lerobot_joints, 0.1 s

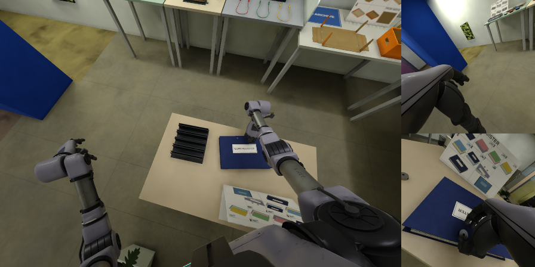R joints 27 21 44 32 -109 -161, 376 -447 845, 1 0 -100, -82 57 -1, 38, tips 15 20 124, 23 73 125, 5 73 125, -11 40 66, -27 38 59. L joints 14 23 95 10 -68 27, 575 432 1047, 14 -6 -99, -92 -39 -11, 96, tips 15 12 123, 26 -105 124, 5 -106 125, -16 -106 122, -40 -102 103. Torso joints 615. Base. Camera 212 -21 1702, 34 -14 -93, -37 -93 0
{"right_j1.pos": 27.1, "right_j2.pos": 21.3, "right_j3.pos": 44.4, "right_j4.pos": 31.9, "right_j5.pos": -108.7, "right_j6.pos": -160.5, "right_grip.pos": 39, "right_thumb_x.pos": 15.3, "right_thumb_y.pos": 20.3, "right_thumb_z.pos": 124.0, "right_index_x.pos": 22.9, "right_index_y.pos": 73.3, "right_index_z.pos": 125.2, "right_middle_x.pos": 5.0, "right_middle_y.pos": 73.0, "right_middle_z.pos": 125.0, "right_ring_x.pos": -11.3, "right_ring_y.pos": 40.0, "right_ring_z.pos": 66.3, "right_little_x.pos": -27.0, "right_little_y.pos": 37.6, "right_little_z.pos": 59.4, "left_j1.pos": 14.5, "left_j2.pos": 22.6, "left_j3.pos": 95.4, "left_j4.pos": 10.0, "left_j5.pos": -68.0, "left_j6.pos": 27.3, "left_grip.pos": 100, "left_thumb_x.pos": 15.0, "left_thumb_y.pos": 12.0, "left_thumb_z.pos": 123.1, "left_index_x.pos": 25.9, "left_index_y.pos": -105.5, "left_index_z.pos": 124.4, "left_middle_x.pos": 5.0, "left_middle_y.pos": -106.2, "left_middle_z.pos": 125.3, "left_ring_x.pos": -16.1, "left_ring_y.pos": -106.3, "left_ring_z.pos": 121.7, "left_little_x.pos": -39.7, "left_little_y.pos": -102.0, "left_little_z.pos": 103.2, "t1.pos": 614.5, "forward.pos": 0.0, "left.pos": 0.0, "turn_left.pos": 0.0}

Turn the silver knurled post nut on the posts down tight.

{"right_j1.pos": 27.7, "right_j2.pos": 21.1, "right_j3.pos": 42.9, "right_j4.pos": 31.4, "right_j5.pos": -107.8, "right_j6.pos": -161.0, "right_grip.pos": 39, "right_thumb_x.pos": 15.3, "right_thumb_y.pos": 21.4, "right_thumb_z.pos": 124.0, "right_index_x.pos": 22.8, "right_index_y.pos": 71.8, "right_index_z.pos": 125.2, "right_middle_x.pos": 5.0, "right_middle_y.pos": 71.4, "right_middle_z.pos": 125.0, "right_ring_x.pos": -11.3, "right_ring_y.pos": 40.0, "right_ring_z.pos": 66.4, "right_little_x.pos": -27.3, "right_little_y.pos": 37.5, "right_little_z.pos": 59.4, "left_j1.pos": 14.5, "left_j2.pos": 22.6, "left_j3.pos": 95.4, "left_j4.pos": 10.1, "left_j5.pos": -68.0, "left_j6.pos": 27.3, "left_grip.pos": 100, "left_thumb_x.pos": 15.0, "left_thumb_y.pos": 11.9, "left_thumb_z.pos": 123.1, "left_index_x.pos": 25.9, "left_index_y.pos": -105.4, "left_index_z.pos": 124.4, "left_middle_x.pos": 5.0, "left_middle_y.pos": -106.2, "left_middle_z.pos": 125.3, "left_ring_x.pos": -16.1, "left_ring_y.pos": -106.3, "left_ring_z.pos": 121.7, "left_little_x.pos": -39.7, "left_little_y.pos": -102.0, "left_little_z.pos": 103.2, "t1.pos": 614.5, "forward.pos": -0.1, "left.pos": 0.0, "turn_left.pos": 0.0}
